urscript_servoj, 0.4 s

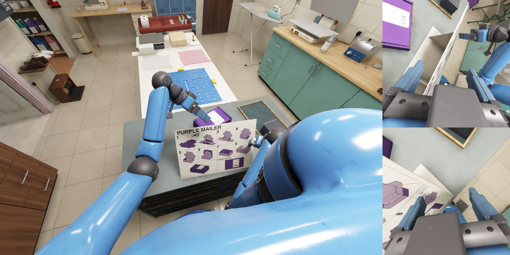R joints 58 -6 137 3 -110 -6, 270 -499 171, 22 -27 -94, -77 -64 0, 94. L joints -36 48 78 47 -112 -18, 467 -250 337, -35 -58 -73, -88 -5 47, 94. Torso joints 760. Base. Camera 98 -32 817, 54 -25 -80, -42 -91 0
servoj([1.0069, -0.1081, 2.3950, 0.0466, -1.9265, -0.1095]) # right
rq_move(0) # right
servoj([-0.6245, 0.8333, 1.3538, 0.8248, -1.9606, -0.3183]) # left
rq_move(1) # left
set_torso([0.760])
set_base([0.000, 0.000, 0.0000])

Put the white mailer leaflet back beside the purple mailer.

servoj([1.0077, -0.1080, 2.3947, 0.0469, -1.9260, -0.1101]) # right
servoj([-0.4547, 0.5597, 1.8677, 0.8379, -1.9566, -0.0917]) # left
set_base([0.000, 0.000, -0.0005])
